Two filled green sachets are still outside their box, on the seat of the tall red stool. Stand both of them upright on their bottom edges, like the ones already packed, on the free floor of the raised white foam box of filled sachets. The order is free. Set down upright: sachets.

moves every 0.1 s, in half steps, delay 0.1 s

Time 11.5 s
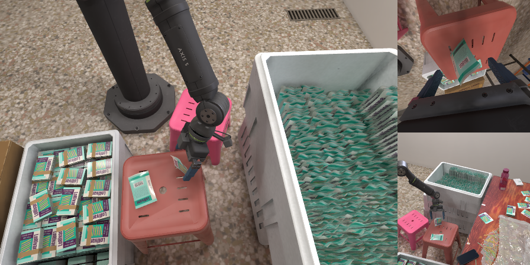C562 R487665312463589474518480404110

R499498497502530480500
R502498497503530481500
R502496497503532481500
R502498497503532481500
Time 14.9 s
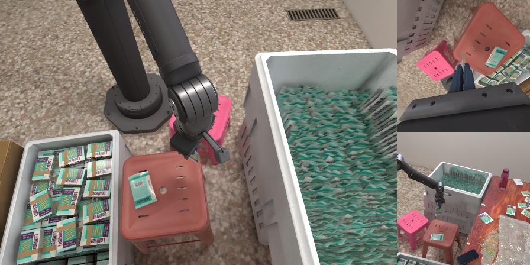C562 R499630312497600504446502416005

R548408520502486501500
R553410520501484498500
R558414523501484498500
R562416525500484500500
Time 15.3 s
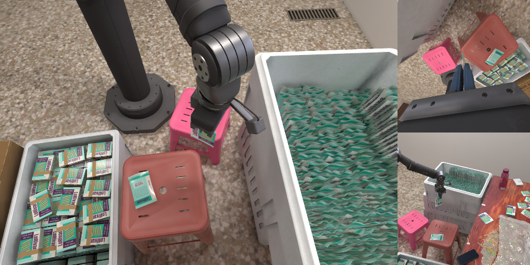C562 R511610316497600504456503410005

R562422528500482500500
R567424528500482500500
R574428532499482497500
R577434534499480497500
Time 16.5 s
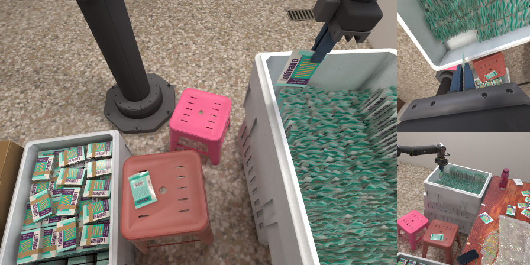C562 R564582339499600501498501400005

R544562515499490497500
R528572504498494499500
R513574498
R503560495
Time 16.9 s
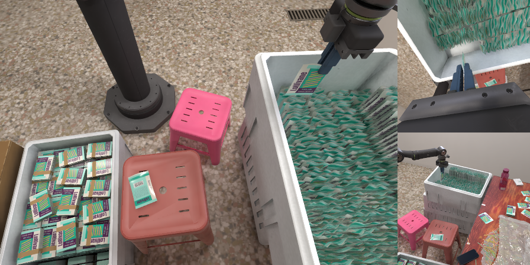C562 R570598341499600500504500400005

R498540495
R499524497
R499512497
hold
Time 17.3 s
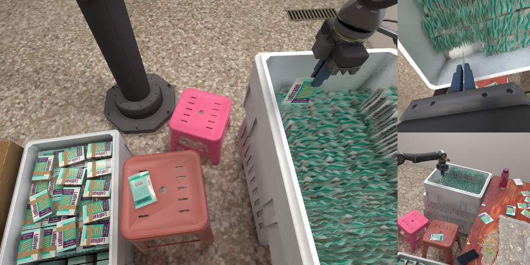C562 R570603340500600500504500400005

hold
R500500500
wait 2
R495506502
R488516500500498500500
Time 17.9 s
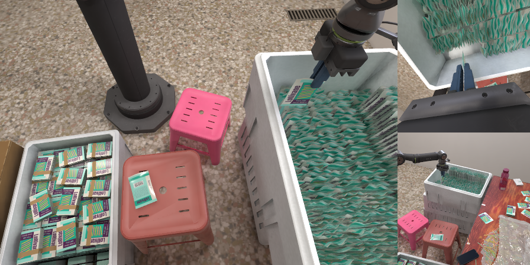C562 R570603340500600500504500400005

R481530501
R477542501
R480552503
R486562501
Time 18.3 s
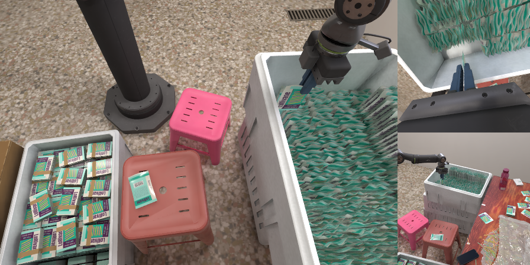C562 R565612340500600500504500400005

R493568501
R498570499
R502570501
R500570500
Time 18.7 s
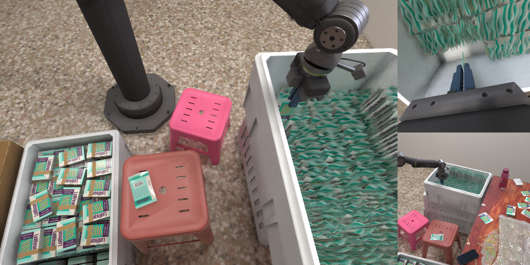C562 R565629341500600500504500400005

R500572500
R501570498
R500562500
R500554500
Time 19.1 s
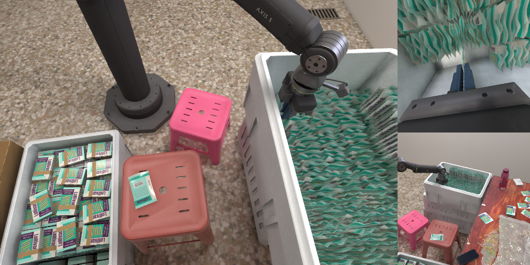C562 R564644340500600500504500400005

R500538500
R500526500
R500514500
R500510500
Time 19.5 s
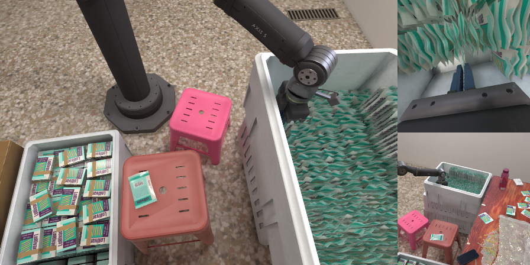C562 R564649340500600500504500400005

hold
hold
R500502500500498500517
hold
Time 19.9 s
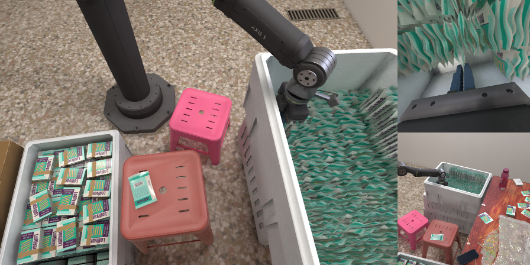C562 R565649340500600500505500400005

hold
hold
hold
hold
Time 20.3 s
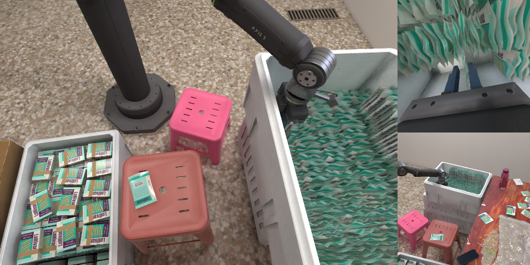C562 R565649340500600500505500400022

hold
R500494500
R500486500
R500472500
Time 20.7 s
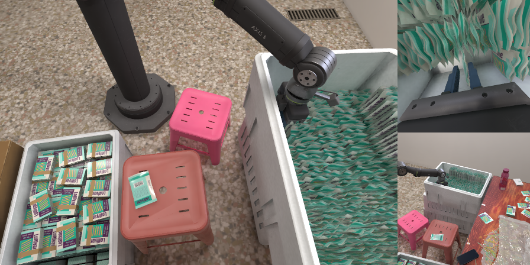C562 R565648340500600500505500400022

R500458500
R500436500
R500422500
R500412500499496497500
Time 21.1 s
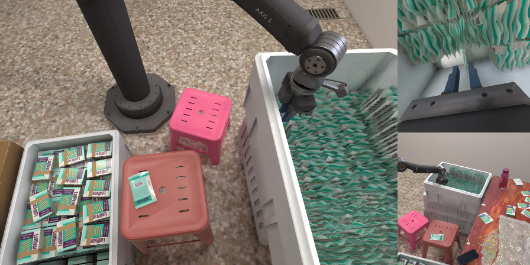C562 R565635340500600500505500400022

R497410498497492496540
R491412495495486497540
R487422495493478496540
R477432492490472494540
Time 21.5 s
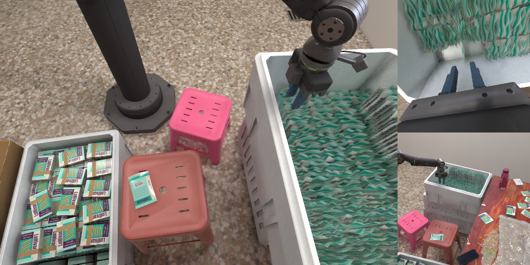C562 R562614339504600495519494402062

R465438490488468493540
R451446485487468495538
R439454482487468495500
R428462481486468497500
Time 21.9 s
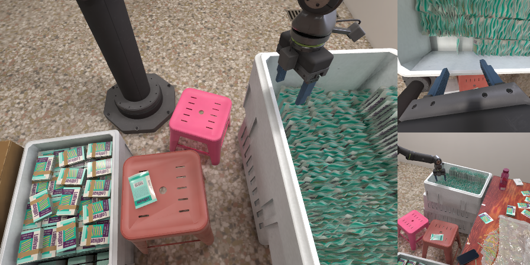C562 R553604337510599487539484409096

R417468477483470497500
R411478476484470500500
R405486473486472501500
R404496472486474501500
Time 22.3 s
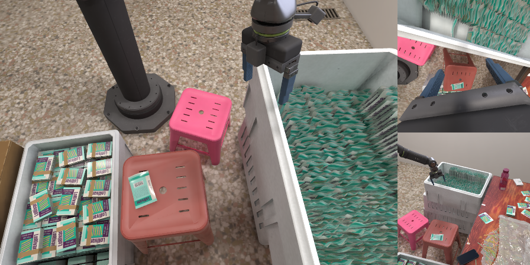C562 R533599331515596478559474423100

R399502472485476503500
R400512474485478506500
R401520473485478506500
R403526473485478506500
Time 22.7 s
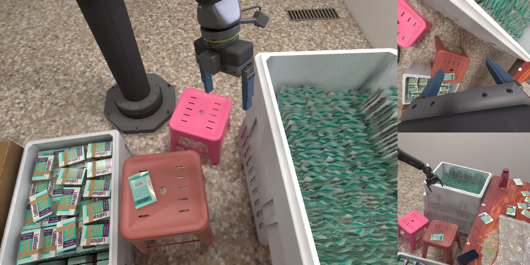C562 R509602325518594469573467441100

R401530473487480507500
R405538473486480508500
R409544475486480508500
R411550476486480508500
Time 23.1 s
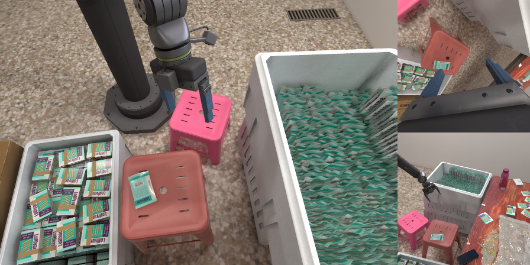C562 R490609319518591463582466455100

R415552476488482509500
R417558477487482511500
R421564477485480510500
R424572476485478510500
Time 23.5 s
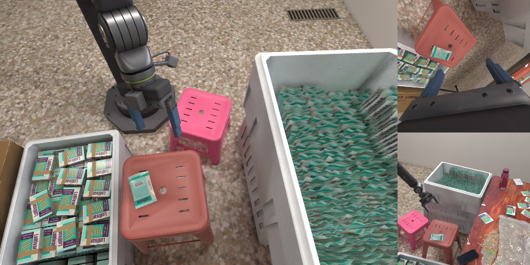C562 R470624314517588456591469474100

R429572479485476510500
R434576479484476512500
R441578479483476514500
R445584479481474514500
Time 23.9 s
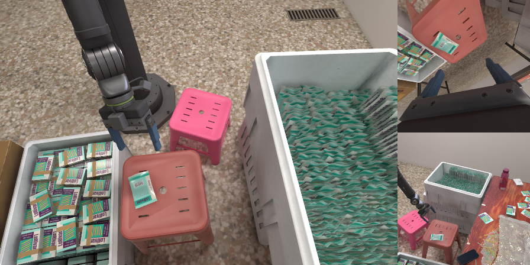C562 R458639310518585450597475492100

R457580483481474514500
R467578486481474514500
R476574489479474513500
R486570492480474512500
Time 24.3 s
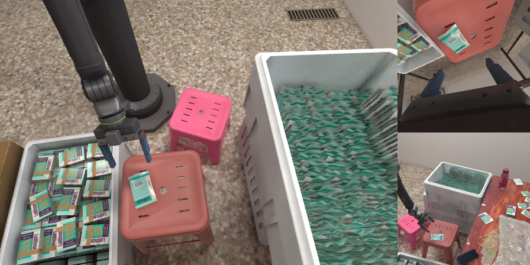C562 R450656307520579441598486515100

R491566495480474512500
R498552495483478511500
R501542498486484508500
R501526498490490506500
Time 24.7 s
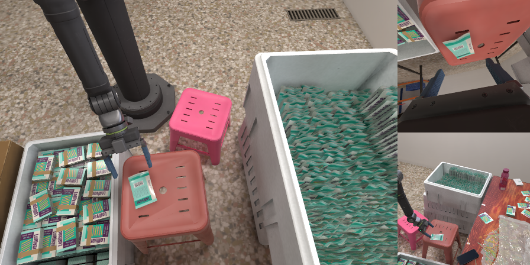C562 R449669306525572435594498533100

R501514498494494503500
R501508498496496503500
hold
hold
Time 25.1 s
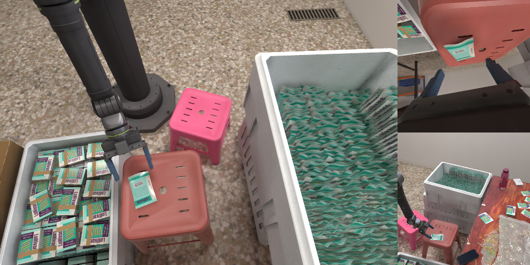C562 R449671305525571434593500536100

hold
R501506498500500500490
R503514495500498500500
R505524491
R506532485500498500494
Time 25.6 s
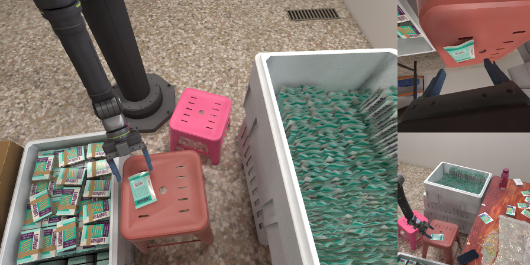C562 R450675304526571434593500537086

R504536484
R502536488500498500500
R502532492
R502524497
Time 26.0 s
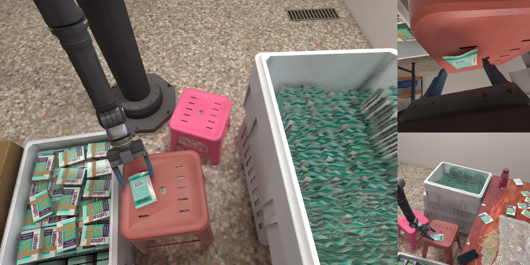C562 R451681301527571435593500538086

R501516498
R501508498
R500504500
hold
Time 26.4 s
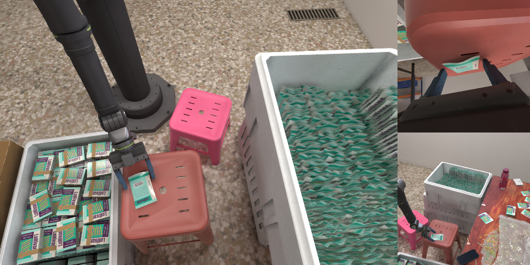C562 R451684301527571435593500538086

hold
R500502500500500500492
hold
hold
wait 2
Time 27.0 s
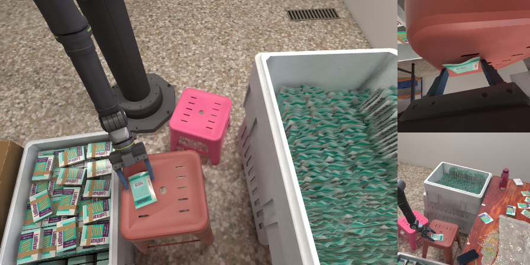C562 R451684301527571435593500538078

hold
R500500500500500500472
hold
hold
hold
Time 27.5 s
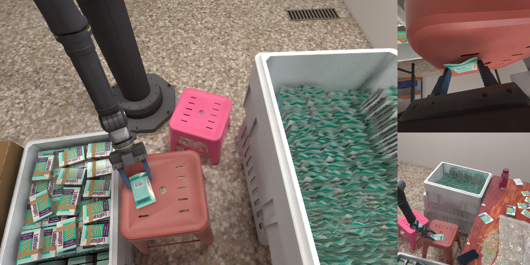C562 R451684301527571434593500538057

R500498500
R500494500
R498488499503498504500
R498480499505494507500
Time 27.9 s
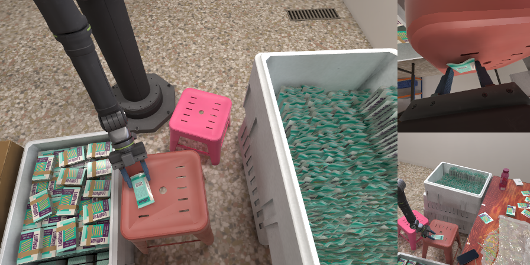C562 R451683301527571435593500538052

R497476498508490514500
R496476500512486520500
R496476500514484524500
R496478503517482528500
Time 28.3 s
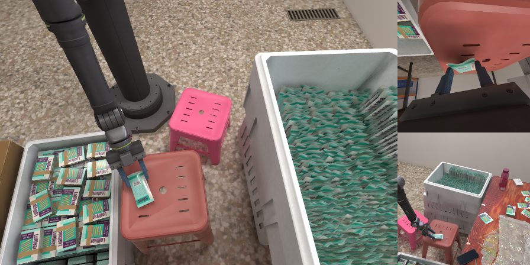C562 R450677301522580444587510548052

R500480504517480528500
R502480505517480528500
R502480505515480527500
R503482506516480525500
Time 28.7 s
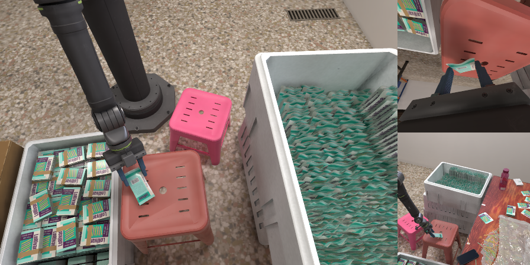C562 R450673302513588455577519560052

R507484508517480528500
R510482508515480527500
R507484508516480525500
R509484509516478525500
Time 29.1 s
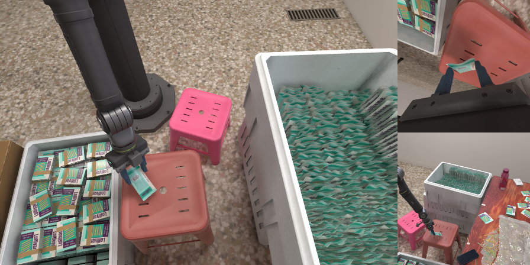C562 R451669304499595469560525576052

R513484510513478526500
R515486510515480527500
R516488509515480527500
R516490509515478527500
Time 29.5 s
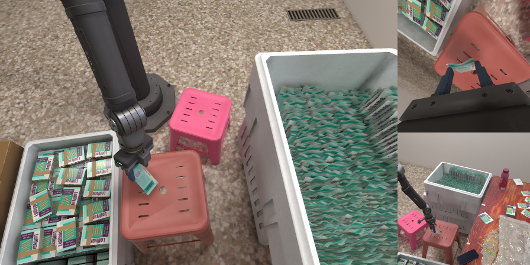C562 R454666306485596479541526587052

R517490510515480527500
R520490509515480527500
R520492509515480527500
R520492509515482527500
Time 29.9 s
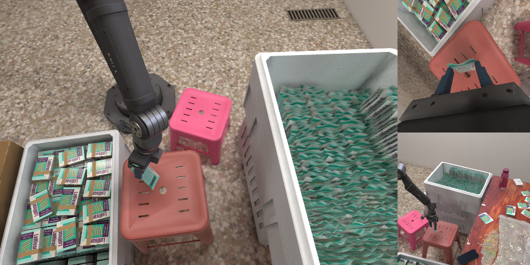C562 R458664308470594485524522594052

R521492507515482527500
R523496508514482528500
R524498506515482531500
R524500506515484531500
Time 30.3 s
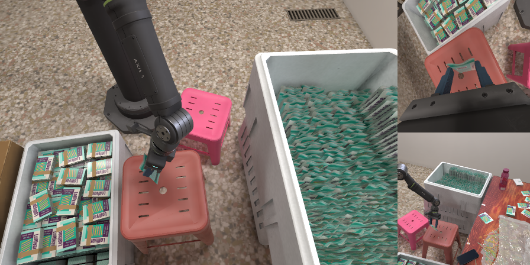C562 R463663310453588490507515599052

R523500504514486528500
R522502501514488528500
R519506499511492526500
R516512500507494520500
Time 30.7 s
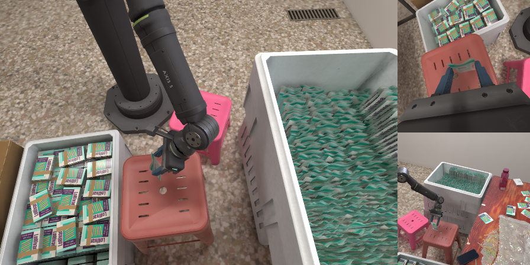C562 R468663310434575494494503600052

R510514499505496512500
R504516500
R500514500499500502500
R500510500
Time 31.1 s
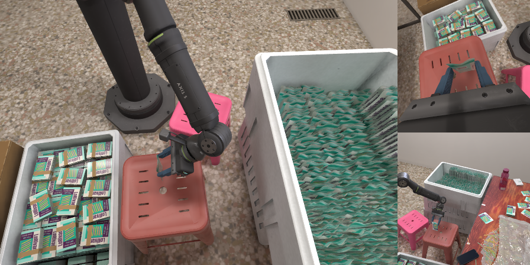C562 R469666310430571495493500600052

hold
hold
R500502500
R500504500500500500540
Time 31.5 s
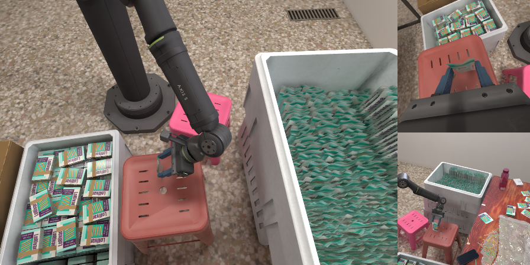C562 R470667310430571495493500600052

R500504500500500500540
R500504500500500500540
R500502500500500500540
R500500500500500500522
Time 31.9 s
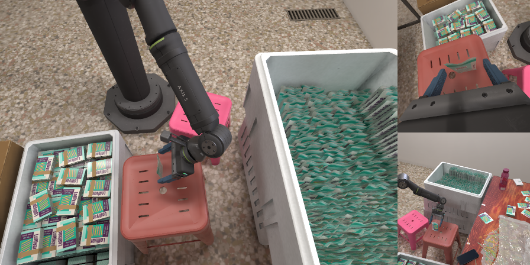C562 R470667310429571495493500600107

hold
hold
R500500500497502496500
R500498500497506494500
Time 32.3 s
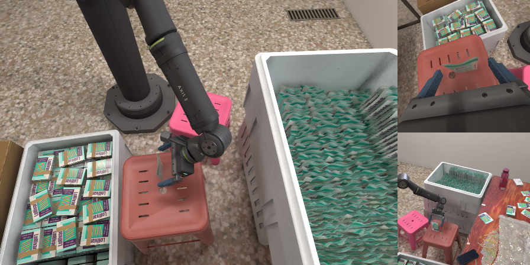C562 R470667310430571495493501600110

R500498500492514489500
R500498500488520484500
R498496499487524482500
R498496499488526480500
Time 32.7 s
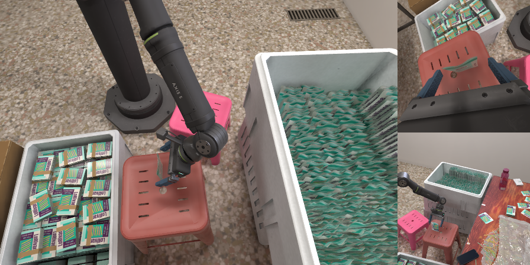C562 R469667310437578498507508599110

R500496500487528479500
R499496502487528479500
R497494501488528480500
R499494502488530480500
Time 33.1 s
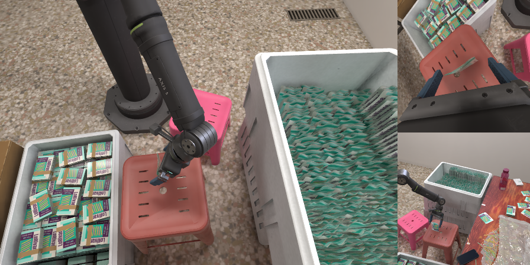C562 R469666310452588502533516593110

R501496503487532482500
R499496502489530483500
R499496502489532483500
R499496502491532483500
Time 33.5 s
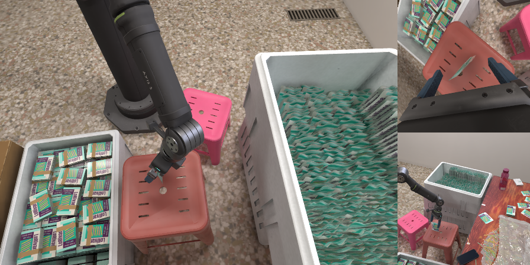C562 R469665311465594504557518580110

R497496501491532483500
R499496502490532485500
R500498504492532486500
R498498503493534484500
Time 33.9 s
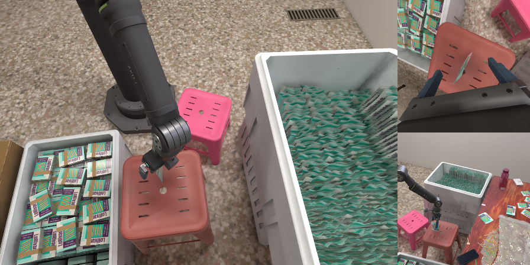C562 R469664311477597505576515563110

R498498503493534484500
R499498506492534486500
R499498506493532487500
R497498505493532487460
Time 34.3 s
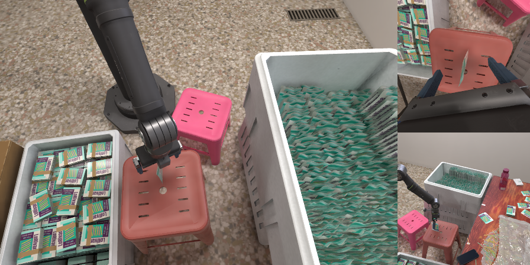C562 R468664313488599503591509540110

R499500506493534487500
R502500505495534488460
R499502506497532489500
R499502506496528491460
